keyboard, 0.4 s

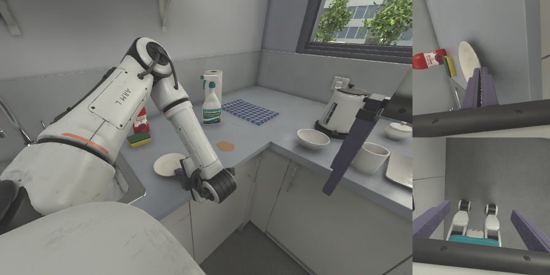R 226 189 112, 0 100 0, 65 0 -76, 128. L -99 439 439, -50 53 69, 31 85 -43, 3. Camera 460, 0 55 84, 100 0 0

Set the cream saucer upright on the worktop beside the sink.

L> f1 z11
